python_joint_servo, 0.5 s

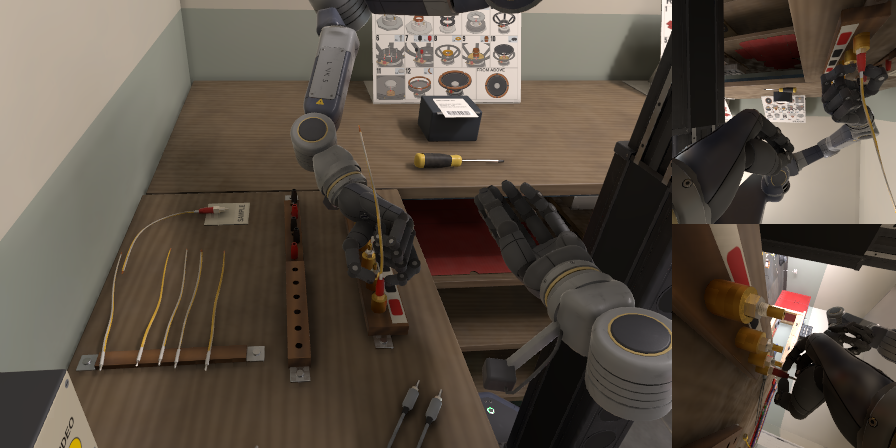R joints 34 74 -124 93 -22 41 -3, 320 58 61, 23 84 -50, -96 26 0, 5, tips 15 32 107, 18 59 108, 7 45 62, -9 42 56, -22 41 51. L joints -41 -52 38 121 120 -83 114, 207 76 196, 34 -82 46, 48 57 66, 0, tips 15 -41 123, 22 -51 126, 4 -50 125, -12 -51 122, -27 -53 109. Torso joints 632. Base. Camera 466 543 493, -14 -82 -56, -99 15 3
right.servo_j([0.600, 1.288, -2.169, 1.628, -0.381, 0.715, -0.048])
right.gripper.move(0.005)
right.move_thumb(0.015, 0.032, 0.107)
right.move_index(0.018, 0.059, 0.108)
right.move_middle(0.007, 0.045, 0.062)
right.move_ring(-0.009, 0.042, 0.056)
right.move_little(-0.022, 0.041, 0.051)
left.servo_j([-0.709, -0.904, 0.671, 2.119, 2.087, -1.452, 1.996])
left.gripper.move(0.000)
left.move_thumb(0.015, -0.041, 0.123)
left.move_index(0.022, -0.051, 0.126)
left.move_middle(0.004, -0.050, 0.125)
left.move_ring(-0.012, -0.051, 0.122)
left.move_little(-0.027, -0.053, 0.109)
torso.move(0.632)
base.move(0.000, 0.000, 0.000)

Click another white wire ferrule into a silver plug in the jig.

right.servo_j([0.770, 1.399, -2.209, 1.828, -0.307, 0.561, 0.108])
right.gripper.move(0.009)
right.move_thumb(0.017, 0.030, 0.106)
right.move_index(0.018, 0.064, 0.108)
right.move_middle(0.006, 0.043, 0.074)
right.move_ring(-0.010, 0.040, 0.062)
right.move_little(-0.021, 0.040, 0.058)
left.servo_j([-0.704, -0.898, 0.640, 2.129, 2.067, -1.428, 1.997])
left.move_thumb(0.015, -0.044, 0.123)
left.move_index(0.021, -0.048, 0.125)
left.move_middle(0.005, -0.049, 0.124)
